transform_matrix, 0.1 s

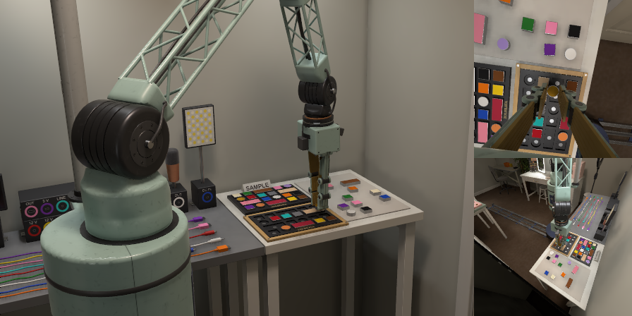R 677 389 61, 2 0 -100, -1 -100 0, 26. Base. Camera -182 -1168 795, 34 88 -32, 93 -37 -4
matrix: 1.000 -0.013 0.018 0.677 -0.013 -1.000 0.002 0.389 0.018 -0.003 -1.000 0.061; gripper: 0.026
base: 0.000 0.000 0.000

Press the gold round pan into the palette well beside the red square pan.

matrix: 1.000 -0.012 0.001 0.625 -0.012 -1.000 0.000 0.398 0.001 0.000 -1.000 0.062; gripper: 0.018
